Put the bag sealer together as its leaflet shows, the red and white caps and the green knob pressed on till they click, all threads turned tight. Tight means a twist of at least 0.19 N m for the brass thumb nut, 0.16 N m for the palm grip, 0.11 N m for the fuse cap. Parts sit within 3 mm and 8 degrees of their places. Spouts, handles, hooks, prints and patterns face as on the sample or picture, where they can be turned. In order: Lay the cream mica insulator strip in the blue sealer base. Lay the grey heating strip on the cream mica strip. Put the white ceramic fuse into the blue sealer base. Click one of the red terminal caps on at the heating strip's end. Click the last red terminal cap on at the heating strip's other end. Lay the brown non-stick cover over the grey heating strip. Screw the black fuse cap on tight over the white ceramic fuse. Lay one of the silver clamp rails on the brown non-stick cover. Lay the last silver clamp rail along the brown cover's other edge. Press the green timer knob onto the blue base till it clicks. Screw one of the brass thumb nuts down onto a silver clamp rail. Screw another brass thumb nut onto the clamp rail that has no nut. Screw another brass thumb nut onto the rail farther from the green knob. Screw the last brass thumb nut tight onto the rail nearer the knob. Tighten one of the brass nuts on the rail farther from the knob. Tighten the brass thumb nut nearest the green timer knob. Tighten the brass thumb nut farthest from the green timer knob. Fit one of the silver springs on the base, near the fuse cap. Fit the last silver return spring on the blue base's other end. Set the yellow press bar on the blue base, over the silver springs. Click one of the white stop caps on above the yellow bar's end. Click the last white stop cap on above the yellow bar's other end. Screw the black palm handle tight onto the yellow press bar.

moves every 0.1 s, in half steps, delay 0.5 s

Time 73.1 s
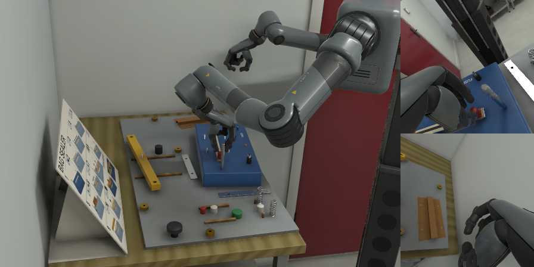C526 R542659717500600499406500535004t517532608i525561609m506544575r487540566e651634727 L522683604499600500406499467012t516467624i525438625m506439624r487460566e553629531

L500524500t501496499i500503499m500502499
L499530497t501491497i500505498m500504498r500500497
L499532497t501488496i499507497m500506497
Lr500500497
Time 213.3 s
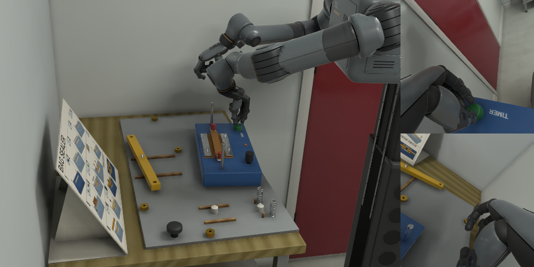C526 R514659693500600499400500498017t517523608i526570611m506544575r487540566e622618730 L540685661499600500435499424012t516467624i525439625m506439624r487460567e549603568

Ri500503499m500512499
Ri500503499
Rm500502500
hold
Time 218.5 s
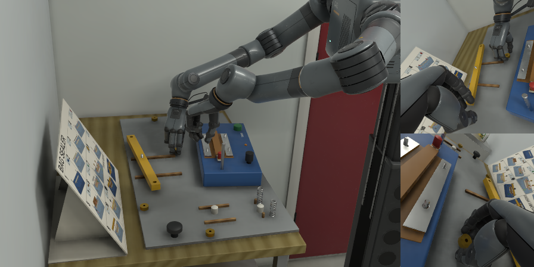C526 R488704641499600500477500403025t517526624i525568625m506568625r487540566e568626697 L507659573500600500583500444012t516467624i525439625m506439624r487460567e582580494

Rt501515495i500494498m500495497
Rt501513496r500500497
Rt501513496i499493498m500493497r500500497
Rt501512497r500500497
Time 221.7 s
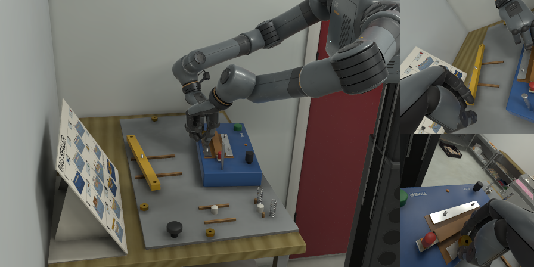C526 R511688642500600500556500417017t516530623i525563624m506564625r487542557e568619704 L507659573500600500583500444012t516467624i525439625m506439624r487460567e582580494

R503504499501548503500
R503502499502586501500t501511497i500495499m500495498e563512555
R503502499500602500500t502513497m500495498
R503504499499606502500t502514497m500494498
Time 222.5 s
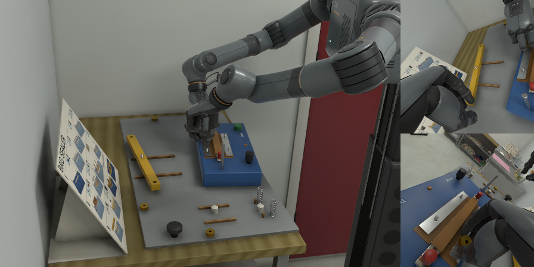C526 R511688642500600501514501401017t517530623i525563624m506563624r486543557e575621710 L507659573500600500583500444012t516467624i525439625m506439624r487460567e582580495

R499502497502606501500
R499502497502606501500
R498502499501608503500
R498502499502606501500
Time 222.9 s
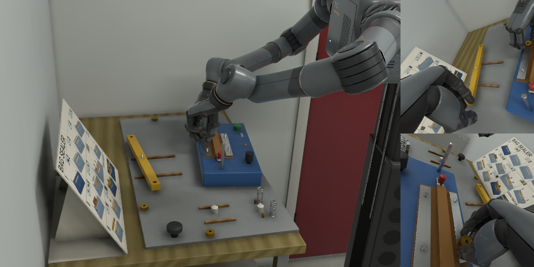C526 R511688641500600500439500421016t517531624i525563625m506564624r486543557e593628716 L507659574500600500583500444012t516467624i525439625m506439624r487460567e582580494

R498502499500606500500e484520409
R498502499500606500500e444500450
R498502499502606501500e423490463
R497502501502602501500e432490441
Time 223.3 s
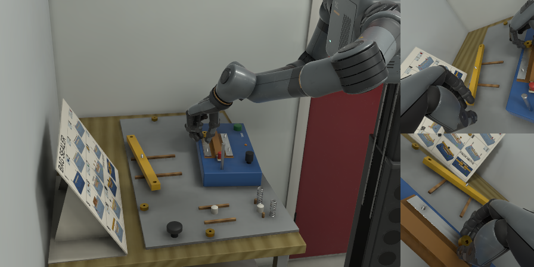C526 R511688641500600499401500488016t516530623i525562624m506564624r486543557e608644698 L507659573500600500583500444012t516467624i525439625m506439624r487460567e582580494

R497502501503576499500
R500500500503546499500
R500500500500522500500
R500502500
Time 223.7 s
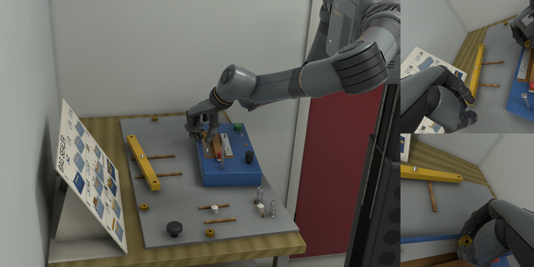C526 R510688641500600498422501563016t516531623i525563624m506564624r486543557e606649679 L507659573500600500583500444012t516467624i525439625m506439624r487460567e582580494

hold
hold
R502498501501496498500t502510497i500496499m500495498
R502494501501486498500t501503500i500499500m500498500
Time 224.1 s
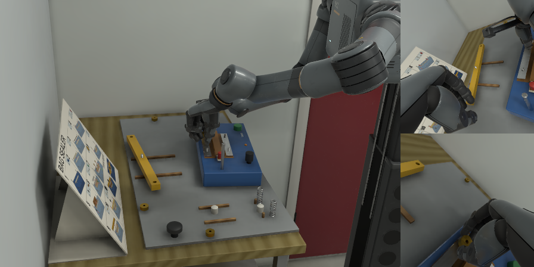C526 R510688641499600500461500592016t516531623i525563624m506564624r486543557e596648668 L507659573500600500583500444012t516467624i525439625m506439624r487460567e582580494

R501494503500452500500t500499500i500501500m500501500
R501496503500414500500t499499500m500501500e528502594
R504496502500398500500t499499500i500502500m500502500
R504498502500396500500t499499500i500502500m500503500e522478616
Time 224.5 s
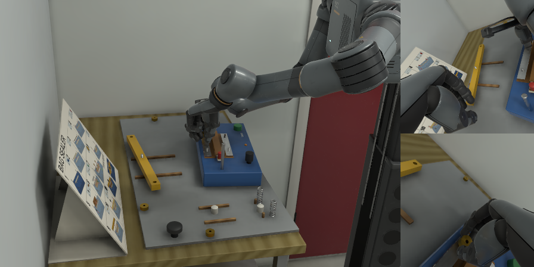C526 R510688641499600499461500592016t517530623i525563624m506564624r486543557e596647667 L507659573500600500583500444012t516467624i525439625m506439624r487460567e582580494

R502500501498394499500t500497500i500503500m500503500 L500500500
R500500500498394499500
R500500500498394499500i500501500r500499501e482438606
R500500500498394499500i500501500r500498504
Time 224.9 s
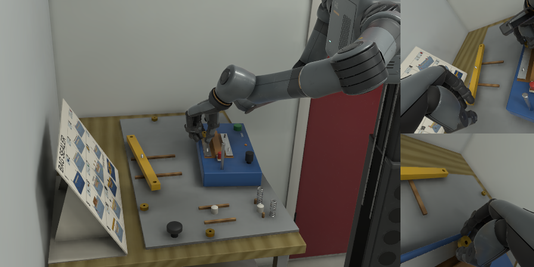C526 R510688641500600500425500566020t517528624i525564625m506565625r486543557e599648678 L507659573500600500583500444012t516467624i525439625m506439624r487460567e582580494

R499500502498394499500r500499505
R499498502496396498500r500499504
R498498505496402498500
R495500506498410499500
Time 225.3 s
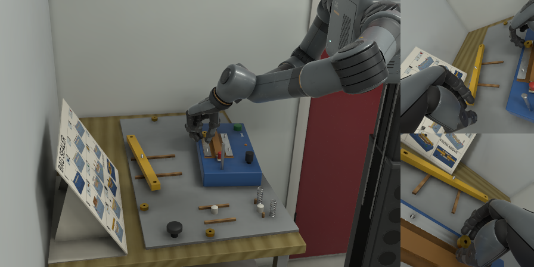C526 R511688641500600501400500492025t517526624i525567625m506568625r486543557e602641702 L507659573500600500583500444012t516467624i525439625m506439624r487460567e582580494

R494498504498414499500r500499503
R497496501498414499500r500499504
R499496497498408499500
R499496497499402497500r500500502
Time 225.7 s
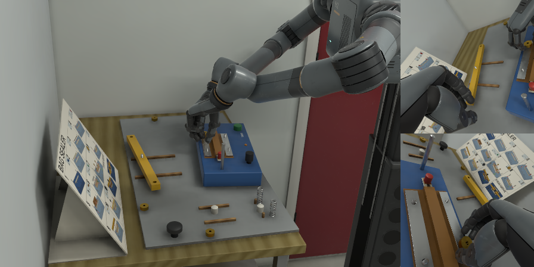C526 R511688641500600501436501423026t517526624i525568625m506568625r487541562e590623720 L507659573500600500583500444012t516467624i525439625m506439624r487460567e582580494

R499496497499396497500
R499496497499394497500r500500501
R499496497501394498500
R499498497501394498500
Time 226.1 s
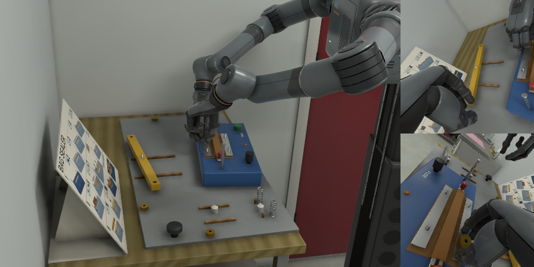C526 R511688642499600501497501400026t517525624i525568625m506568625r487540565e575609720 L507659573500600500583500444012t516467624i525439625m506439624r487460567e582580494

R498498499501394498500i500501500
R498498499502394501500e462484424
R500500500502394501500
R498500499502394501500
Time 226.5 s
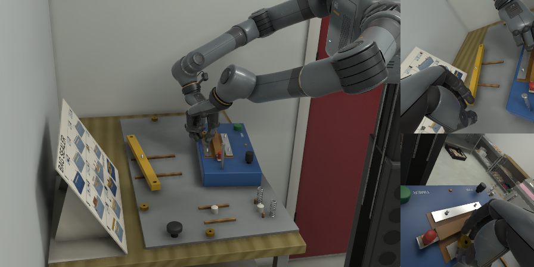C526 R510688642499600500568500426026t517525624i525568625m506568625r487540566e561610706 L507659573500600500583500444012t516467624i525439625m506439624r487460567e582580494

R498502499502394501500
R499500497502394501500e479468477
R501500498503408499500m500501500
R499500502503448499500m500502500
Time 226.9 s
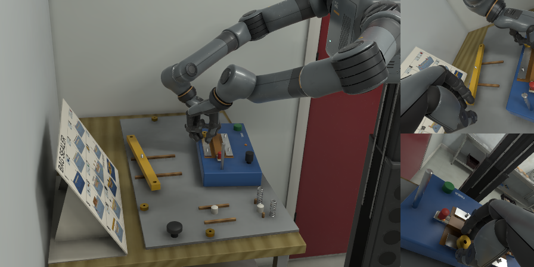C526 R510688641499600499600501498027t517525624i525569624m506568625r487540567e552608689 L507659573500600500583500444012t516467624i525439625m506439624r487460567e582580494

Re496492498
Rm500502501
R500500500
Rt500504500i500497500m500498501
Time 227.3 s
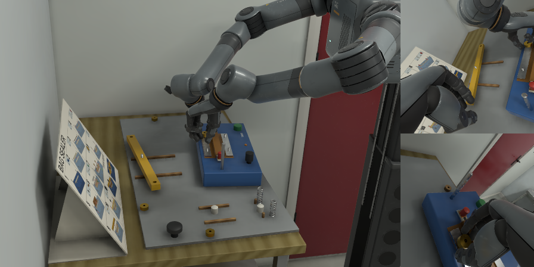C526 R510688641500600499566501575026t517525624i526569624m506567624r487540567e547602681 L507659573500600500583500444012t516467624i525439625m506439624r487460567e582580494

R502500501499502502500t500505500i500496500m500496500
R502500501499504502500t500505500i500496500m500495500
R502500501500506500500t500501500m500499500
R500500500500518500500t500504499m500499500
